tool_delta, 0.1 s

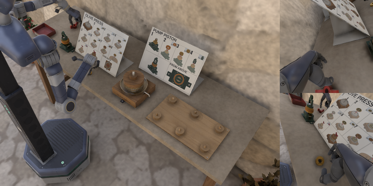R -335 1283 1293, -17 99 2, 9 0 100, 31, tips 16 15 107, 16 78 107, 6 43 74, -10 41 66, -21 39 60. L -495 1246 1765, 1 100 2, -98 0 17, 35, tips 15 -12 124, 15 -81 125, 6 -43 74, -10 -40 66, -22 -39 60. Base. Camera 1315, 0 76 65, 100 0 0

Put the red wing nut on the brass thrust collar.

R506505512500500500500t500500500i500500500m500500500r500500500l501500500 L473523502499492492501t500500500i500500500m500500500r500500500l501500499 B500500500
